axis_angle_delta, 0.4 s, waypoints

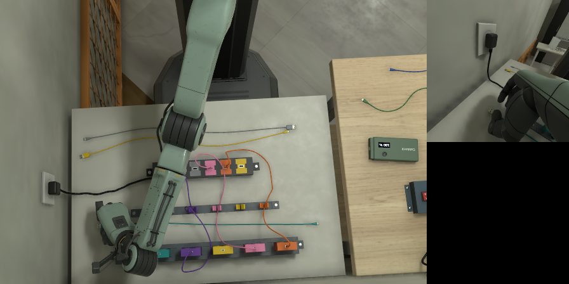R 579 -370 882, 9 -41 -91, -98 -22 0, 9, tips 22 36 129, 23 77 130, 8 52 89, -13 48 80. Base. Camera 627 -53 2269, -20 1 -98, 5 100 0

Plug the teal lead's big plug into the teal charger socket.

position: -0.1 0.0 -3.8; rotation: 0.60 -0.51 -0.62 0.3; gripper: 0.9; thumb: 0.0 -0.1 0.0; index: 0.0 0.0 0.0; middle: 0.0 0.0 0.0; ring: 0.0 0.0 -0.1
base: 0.0 0.0 0.0
